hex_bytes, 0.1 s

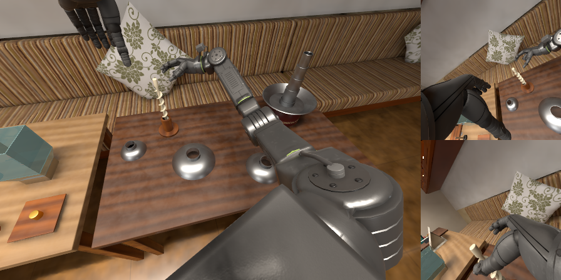R -164 321 592, -81 34 -48, -50 0 86, 70, tips 13 -2 105, 20 80 106, 5 81 106, -8 34 55, -18 33 50. L -168 125 314, 0 100 0, 58 0 -81, 81, tips 13 10 103, 18 -89 104, 3 -90 105, -11 -90 102, -24 -88 86. Camera 609, 0 77 64, 100 0 0

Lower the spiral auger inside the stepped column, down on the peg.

7F880387D8008008005098008428008007C08008007BF800800800800800800800800800800800800800000800800800800800800800800800800800800800800800
